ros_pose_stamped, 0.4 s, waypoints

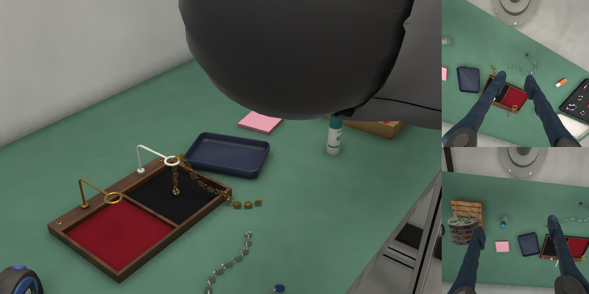R 399 -115 1081, 0 0 -100, -9 100 0, 124. L 451 143 1094, -1 0 -100, -14 99 0, 38. Camera 263 641 1339, 43 -73 -54, -87 -49 -3
right_pose: {position: {x: 0.3994, y: -0.1151, z: 1.0815}, orientation: {x: 0.044, y: -0.999, z: 0.000, w: 0.000}}
right_gripper: {position: 0.1240}
left_pose: {position: {x: 0.4509, y: 0.1427, z: 1.0941}, orientation: {x: 0.069, y: -0.998, z: 0.000, w: 0.007}}
left_gripper: {position: 0.0378}

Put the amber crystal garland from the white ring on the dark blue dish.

right_pose: {position: {x: 0.3995, y: -0.1152, z: 1.0815}, orientation: {x: 0.044, y: -0.999, z: -0.001, w: 0.000}}
left_pose: {position: {x: 0.5813, y: 0.0984, z: 1.0028}, orientation: {x: 0.120, y: -0.993, z: -0.001, w: 0.002}}
left_gripper: {position: 0.0316}
